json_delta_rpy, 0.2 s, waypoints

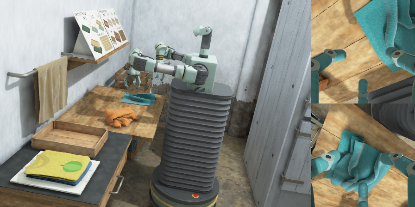R 345 -200 986, 0 0 -100, -5 100 0, 71, tips 0 -50 147, 35 20 147, -35 20 147. L 498 -11 949, 0 0 -100, 1 -100 0, 70, tips 0 50 147, 34 -20 147, -34 -20 147. Base. Camera 112 1998 1593, 9 -93 -35, -98 -14 11

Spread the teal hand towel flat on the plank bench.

{"right": {"position": {"x": 2.1, "y": 28.8, "z": -11.4}, "rotation": {"roll": 0.5, "pitch": -0.2, "yaw": 1.5}, "grip": 0.39, "thumb": {"thumb_x": 0.0, "thumb_y": 12.0, "thumb_z": 0.0}, "index": {"index_x": -5.0, "index_y": -3.0, "index_z": 0.0}, "middle": {"middle_x": 5.0, "middle_y": -3.0, "middle_z": 0.0}}, "left": {"position": {"x": 12.9, "y": -8.8, "z": -10.4}, "rotation": {"roll": 0.0, "pitch": -0.2, "yaw": 0.0}, "grip": 0.39, "thumb": {"thumb_x": 0.0, "thumb_y": -11.0, "thumb_z": 0.0}, "index": {"index_x": -5.0, "index_y": 3.0, "index_z": 0.0}, "middle": {"middle_x": 5.0, "middle_y": 3.0, "middle_z": 0.0}}, "base": {"forward": 0.0, "left": -0.1, "turn_left": 0.0}}
